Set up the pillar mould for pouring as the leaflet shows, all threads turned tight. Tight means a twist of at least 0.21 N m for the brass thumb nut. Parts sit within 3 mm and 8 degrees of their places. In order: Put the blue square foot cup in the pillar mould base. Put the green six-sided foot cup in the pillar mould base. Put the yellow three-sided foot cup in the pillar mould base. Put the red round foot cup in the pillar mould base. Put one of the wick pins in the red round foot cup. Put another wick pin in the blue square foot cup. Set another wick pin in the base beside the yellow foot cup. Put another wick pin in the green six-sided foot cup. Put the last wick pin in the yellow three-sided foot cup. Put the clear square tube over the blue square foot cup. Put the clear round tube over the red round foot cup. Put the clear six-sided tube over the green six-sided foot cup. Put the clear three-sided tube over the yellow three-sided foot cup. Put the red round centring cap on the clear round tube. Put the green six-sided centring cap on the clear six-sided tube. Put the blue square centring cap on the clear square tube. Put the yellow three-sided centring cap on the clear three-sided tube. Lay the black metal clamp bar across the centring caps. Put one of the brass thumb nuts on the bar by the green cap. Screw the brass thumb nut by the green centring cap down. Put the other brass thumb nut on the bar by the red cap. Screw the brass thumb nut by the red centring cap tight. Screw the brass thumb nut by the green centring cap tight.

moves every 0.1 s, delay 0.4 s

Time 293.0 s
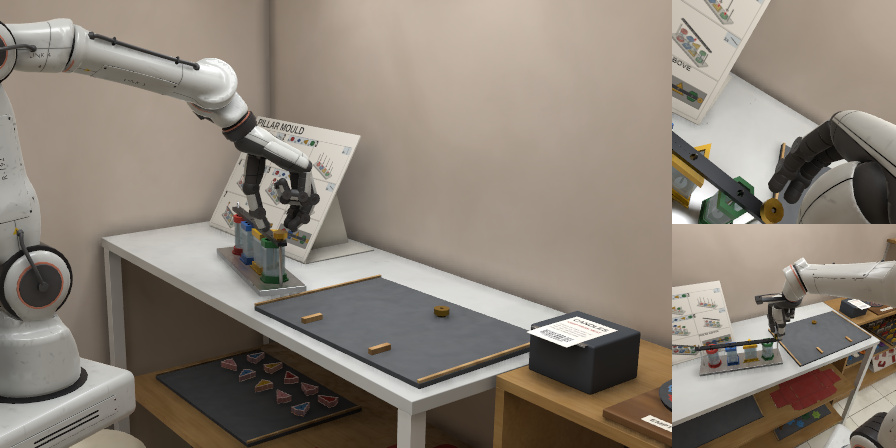C513 R474598671500600498588501547034t522539676i534594678m509594677r486557594l470555585e369515587

R501500499501476501500
R501500499501476501500
R501499500501474501500
R501499500501473501500
R501501500501468501500
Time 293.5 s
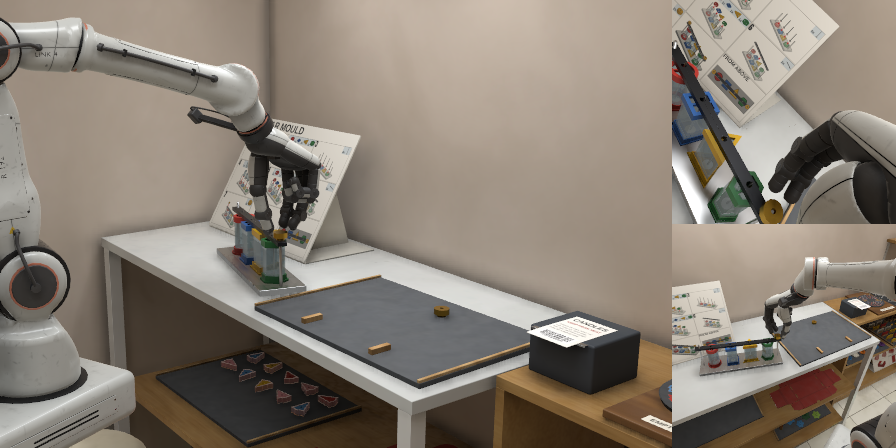C513 R474598671500600499559501580034t522539676i534594678m509594677r486557594l470555585e371515590

R501502499500465501500
R501502500500461501500
R500504500500458502500
R500506500499458502500
R501507500499462502500
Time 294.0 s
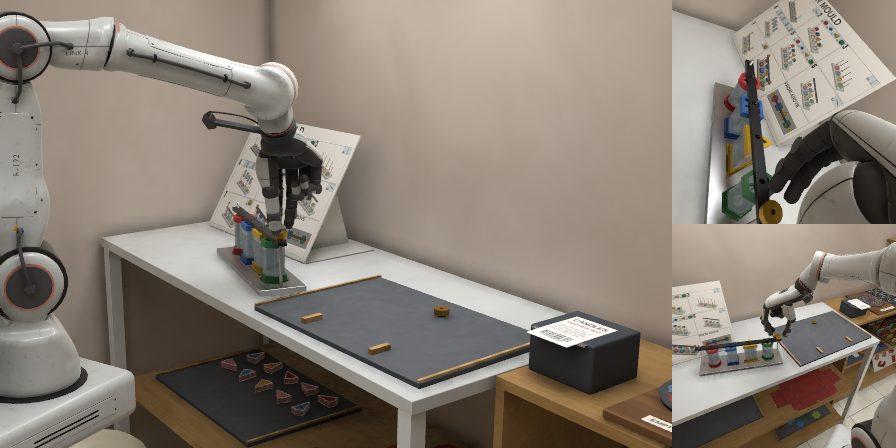C513 R474598671501600500511500599034t522539676i534594678m509594677r486557594l470555585e383514597

R501506500499469502500
R500504500499482502500
hold
hold
hold
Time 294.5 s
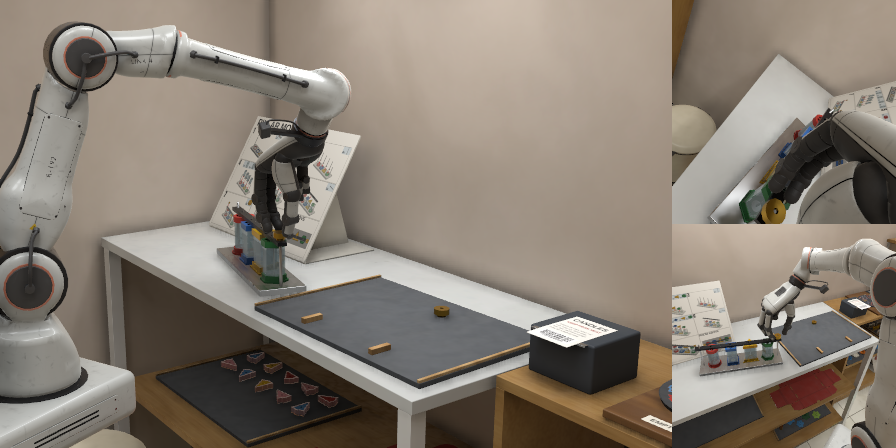C513 R475600671502600501440501580034t522539676i534594678m509594677r486557594l470555585e405519606

Rt500505500i500495500m500496500
R499500499500501500500t500510500
Rt500504500i500495500m500496500
R500499499500503500500t500504500i500495500m500496500
R500499500500513500500t500498500i500495500m500496501
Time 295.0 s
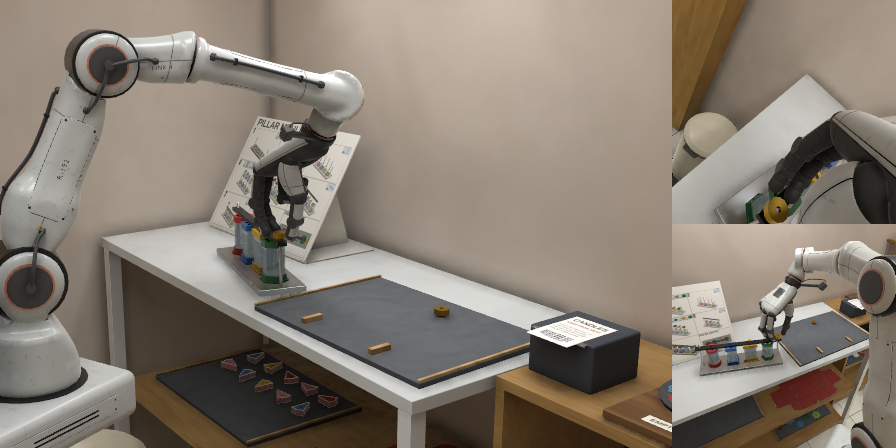C513 R475601671500600500428500570034t522539676i534594678m509594677r486557594l470555585e410521609

R499499499500524500500m500496500
R498499498500535500500t500504499i499499499m500500499r500500499l500500499
R499499498501544499500t501508498i499498499m499499498r500500496l500501497
R499498499501545498500t501511497i499497498m499497498l501501496
R499498499501542498500t501509498r500500496l501501496
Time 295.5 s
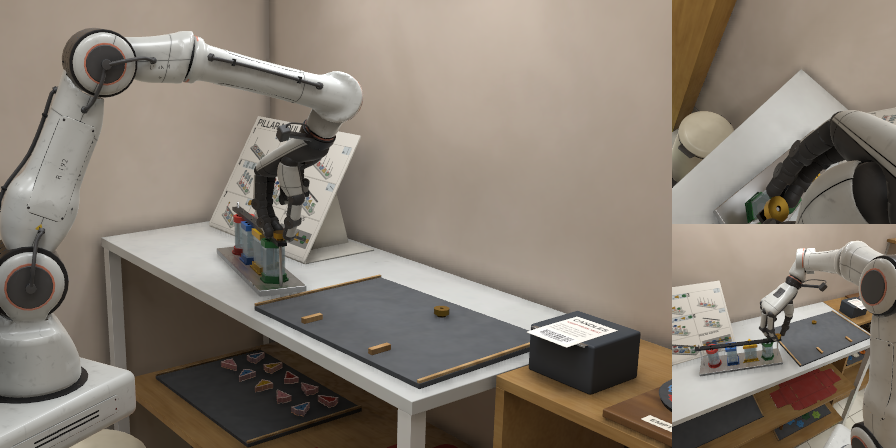C513 R475602671500600500435500576022t521544677i534587678m509588678r486557594l470555585e408520608

R499498500501539498500i499496498m500495498r500500496l501501496
R499498500501533498500r500500496
R500498499501529498500i499496499r500501496l501501497
R500498499500526498500r500501496l500501497
R499498499500526499500
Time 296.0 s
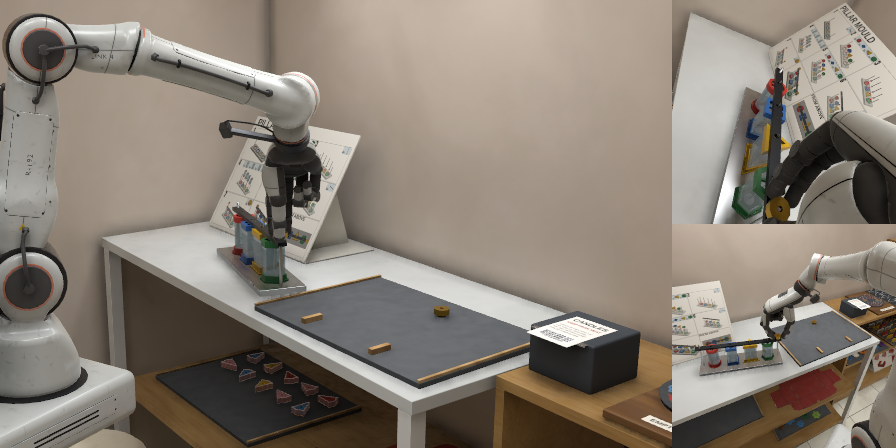C513 R474602671499600499503501600020t521546676i534586677m508588677r486557590l470556581e387515599

R499499500500524499500t500507498i499495499r500501496l500501497
R500499500500523499500
R500498499499522499500r499501497l500501497
R499498499499521499500
R499499500500521499500t500507498r499502498
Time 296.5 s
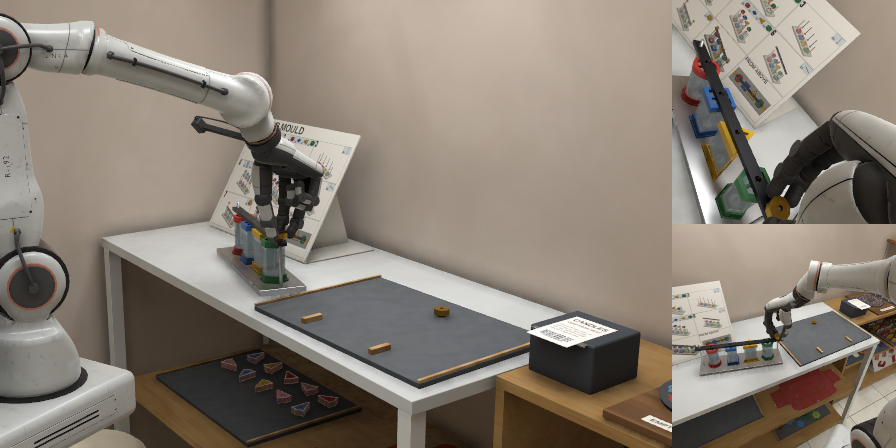C513 R474602671499600500556501583020t522547676i534587678m509588677r486558584l470558576e373515592

R500499499500522499500
R500499499499524500500
R500499500499525500500
R500499500499525500500
R500499499499526500500
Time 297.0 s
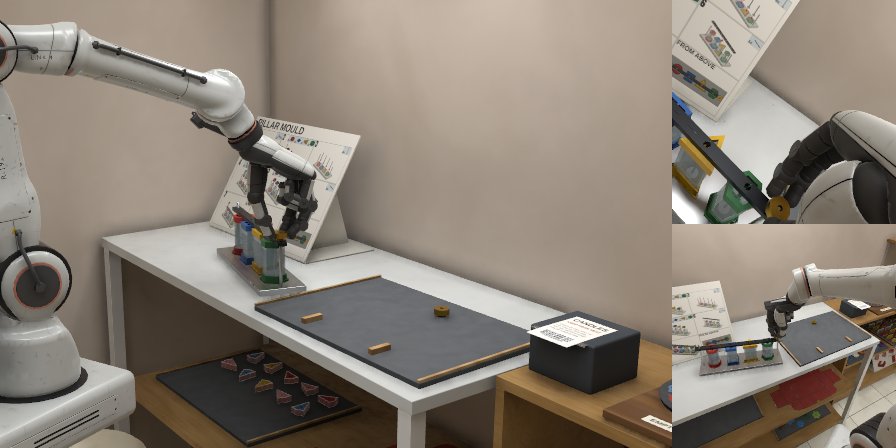C513 R474602671499600500585500553020t521547676i534586678m509588677r486559580l469559572e369515588

R500499499499533500500
R500499499499541500500
R500499500499545500500
R500499499499548500500
R500499499499550501500
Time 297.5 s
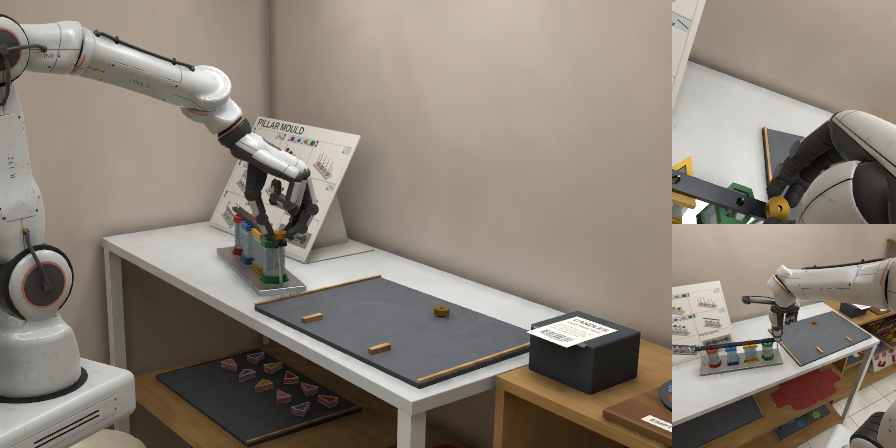C513 R474602671500600500600500508020t521547676i534587678m509588677r485560580l469559572e373515589

R500499499499550501500
R500499499499552502500
R500499499499553502500
R500500499499550502500
R499500499500541502500t499508498i499495498m500497499r500502500
